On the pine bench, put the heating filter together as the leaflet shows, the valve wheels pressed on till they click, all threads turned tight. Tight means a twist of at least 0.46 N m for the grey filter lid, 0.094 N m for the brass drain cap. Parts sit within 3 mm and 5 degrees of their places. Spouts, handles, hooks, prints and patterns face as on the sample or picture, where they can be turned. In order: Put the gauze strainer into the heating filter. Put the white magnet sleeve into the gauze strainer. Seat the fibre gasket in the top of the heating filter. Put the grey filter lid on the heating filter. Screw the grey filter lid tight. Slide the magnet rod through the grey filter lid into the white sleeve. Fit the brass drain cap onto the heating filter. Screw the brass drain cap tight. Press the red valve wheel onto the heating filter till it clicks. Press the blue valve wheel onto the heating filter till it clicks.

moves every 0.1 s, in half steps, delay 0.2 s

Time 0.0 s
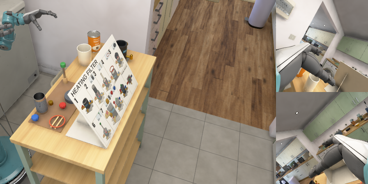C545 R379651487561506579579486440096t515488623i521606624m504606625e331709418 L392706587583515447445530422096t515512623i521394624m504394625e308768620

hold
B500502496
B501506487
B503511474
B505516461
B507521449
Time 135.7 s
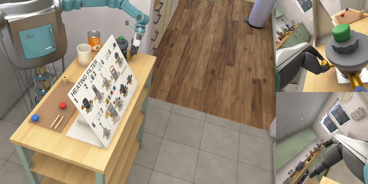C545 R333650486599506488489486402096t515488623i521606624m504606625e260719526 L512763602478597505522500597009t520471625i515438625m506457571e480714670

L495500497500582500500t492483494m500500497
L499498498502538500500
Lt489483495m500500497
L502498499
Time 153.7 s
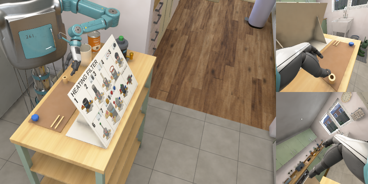C545 R333650486599506488489486402096t515488623i521606624m504606625e260719526 L422754536458583465436500577032t515485624i515421625m506456574e475721624

L451518402495504505500e447518420
L454518399495504505500e444516425
L457516397495504505500e437512427
L461516396495504505500e432510430
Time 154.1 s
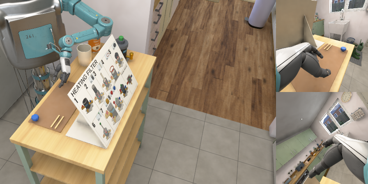C545 R333650486599506488489486402096t515488623i521606624m504606625e260719526 L408758512452580463439500579032t515485624i515421625m506456574e464724606

L465514395495502505500e427508435
L471516398495502505500e422504438
L474514403495502505500
L481512417495502505500
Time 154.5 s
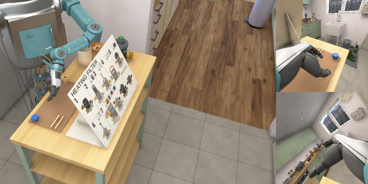C545 R333651486599506488489486402096t515488623i521606624m504606625e260719526 L400762491448577463441500581032t515485624i515421625m506456574e448725592

L487510433
L494506455496500501500
L500502473
L503502488
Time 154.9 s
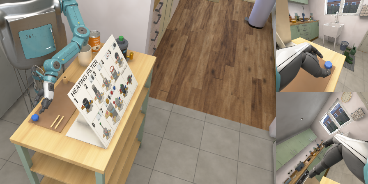C545 R333651486599506488489486402096t515488623i521606624m504606625e260719526 L395764476446575462442500582032t515485624i515421625m506456574e433725584

hold
hold
hold
hold
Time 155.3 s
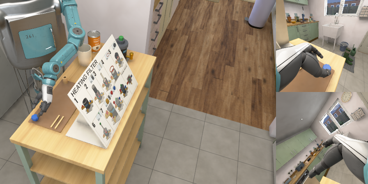C545 R333650486599506489489486402096t515488623i521606624m504606625e260719526 L396764475446575461442501581032t515485624i515421625m506456574e431725583

L499514498
L495528495
L492538492501500502500
L490538491
L491530494500500500500
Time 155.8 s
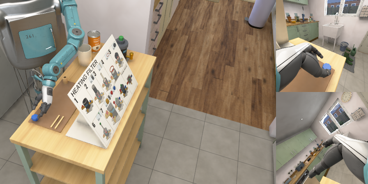C545 R333651486599506489489486402096t515488623i521606624m504606625e260719526 L395768474446574461442500581032t515485624i515421625m506456574e427727582

L495520497t500497500i500503500
L499510498t500495500i500505500
hold
L500502500t500495500i500505500
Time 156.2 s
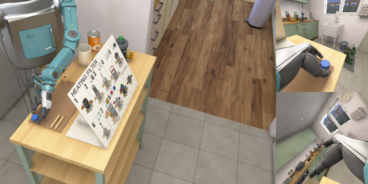C545 R333650486599506489489486402096t515488623i521606624m504606625e260719526 L393774473445574461442500581029t515483624i515423625m506456574e423729582

Lt500496500i500504500
Lt500496500i500504500
Lt500496500i500504500
Lt500496500i500505500
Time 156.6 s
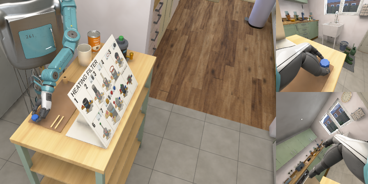C545 R333650486599506489489486402096t515488623i521606624m504606625e260719526 L393774473445574461442500581021t516478625i515428625m506456574e423729582

Lt500493499i500506499
Lt501480494i502519494m500500497
Lt503468488i505531488
L500498500t503466486i505533486m500500497
L501492502t504466487i502534486m500500497
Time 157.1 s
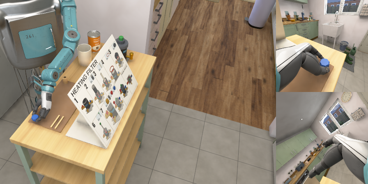C545 R333651486599506489489486402096t515488623i521606624m504606625e260719526 L393774473446574461442500581017t515475624i519431625m506456572e423729582

L505482505t508468488i495534485m500500497
L515466522500496500500t511468488m500500497e554486513
L529452542500492500500t509466487i505534486m500500497
L542446564500490500500
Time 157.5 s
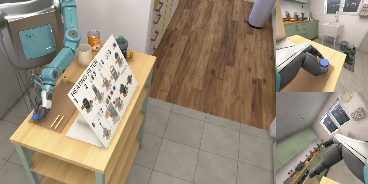C545 R333651486599506489489486402096t515488623i521606624m504606625e260719526 L395770475446574461441500581017t515475624i516431625m506456568e429728583

L551448578500488500500t504465486m500500497
L556450585500488500500e597488560
L557454588502488500500e586486562
L559456588502488500500m500499498e579484566
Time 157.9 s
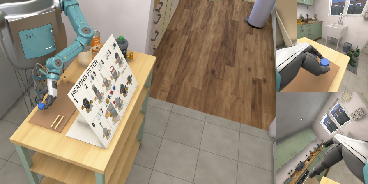C545 R333650486599506489490486402096t515488623i521606624m504606625e260719526 L404760488450574456435501576017t517475624i515431625m506456565e450726593

L559458588502488500500e572482569
L559458588502488500500e565480571
L559458590502488500500e559478574
L559460590500488500500e553478578
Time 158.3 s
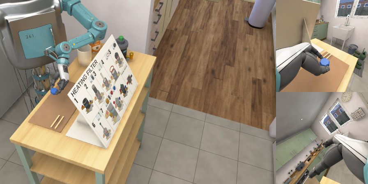C545 R333651486599506489490486402096t515488623i521606624m504606625e260719526 L417751506454574452428500569017t517475624i515431625m506455563e465722608

L559460588500488500500
L559460588502488500500
L559460588502488500500t502466487
L559462590502486500500
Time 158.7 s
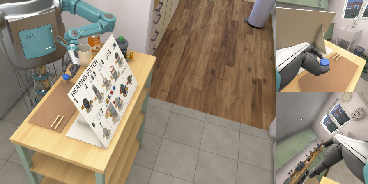C545 R333650486599506489490486402096t515488623i521606624m504606625e260719526 L431741527459574447421501561017t517475624i515431625m506455563e476718625

L559462590502486500500e524470596
L561462589502488500500e519468603
L561462589500488500500e509472607
L559462590500488500500e499476607
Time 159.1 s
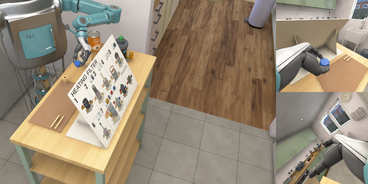C545 R333650486599506489490486402096t515488623i521606624m504606625e260719526 L444733546464574443415500553017t517475624i515431625m506455563e481713645

L559464590502488500500e492474613
L561466591502488500500
L561468591500486500500
L561472591500486500500
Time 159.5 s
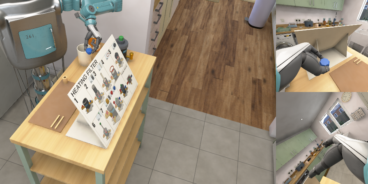C545 R333650486599506489490486402096t515488623i521606624m504606625e260719526 L457725565470574440411500545017t517475624i515431625m506455563e480708669

L561474591502488500500
L561478591502488500500
L563484591500486500500
L562490593500486500500
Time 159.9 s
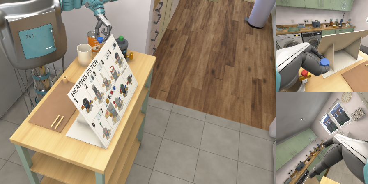C545 R333651486599506489490486402096t515488623i521606624m504606625e260719526 L469720582475574438407500537017t517475624i515431625m506455563e470705693

L564496593500488500500e426498579
L562506593500488500500e426506569
L561516591502486500500t501466487e431506556
L557534588502486500500e434504546
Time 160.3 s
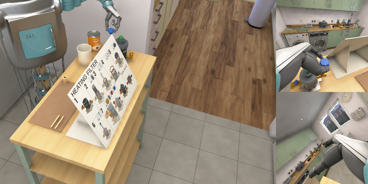C545 R333650486599506489490486402096t515488623i521606624m504606625e260719526 L485719604482574435404500527017t517475624i515431625m506455563e454704711

L555550581500486500500
L545566568500486498500
L536580556500488498500
L524584539500490500500
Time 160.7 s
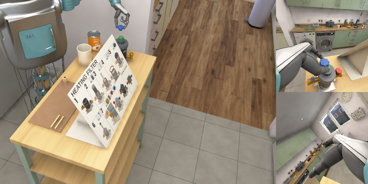C545 R333651486599506489490486402096t515488623i521606624m504606625e260719526 L495726619488574434402500518017t514475624i515431625m506455563e441705720

L515578524502490500500e488512505
L507562512502492500500
L505546505500494500500
L501532502500496500500t505466487
